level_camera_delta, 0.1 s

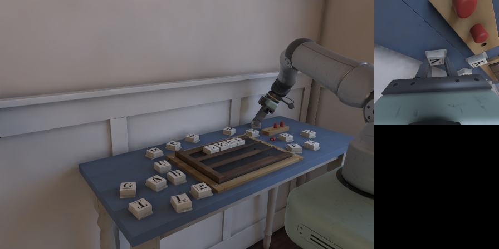R 326 386 1231, -50 86 5, -10 0 -100, 39. Base. Camera 1212, 0 31 95, 100 -1 0

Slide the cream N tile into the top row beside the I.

R500497500500500500491 B500500500
